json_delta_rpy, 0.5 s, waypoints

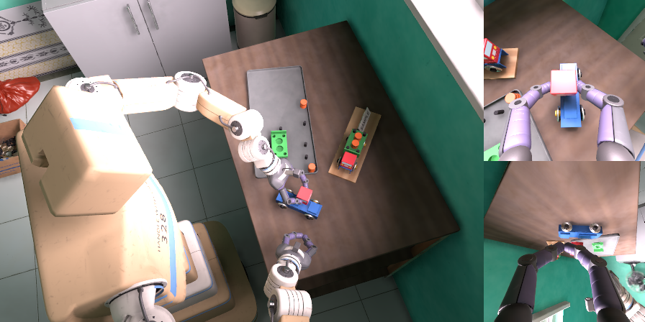R 425 -151 112, 51 49 -71, -68 73 0, 0, tips 0 -7 145, 0 6 146. L 487 -24 85, 44 -47 -77, -74 -68 0, 32, tips 0 24 145, 0 -25 146. Base. Camera 222 -399 1257, 11 42 -90, 93 -37 -6

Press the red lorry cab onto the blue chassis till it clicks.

{"right": {"position": {"x": 0.0, "y": 0.1, "z": 0.0}, "thumb": {"thumb_x": 0.0, "thumb_y": 2.4, "thumb_z": -1.1}, "index": {"index_x": 0.0, "index_y": -3.9, "index_z": -1.2}}, "left": {"position": {"x": 9.6, "y": -19.2, "z": -7.0}, "rotation": {"roll": -1.3, "pitch": -0.4, "yaw": 0.0}, "grip": 0.13, "thumb": {"thumb_x": 0.0, "thumb_y": -32.1, "thumb_z": -15.5}, "index": {"index_x": 0.0, "index_y": 45.1, "index_z": -25.8}}}
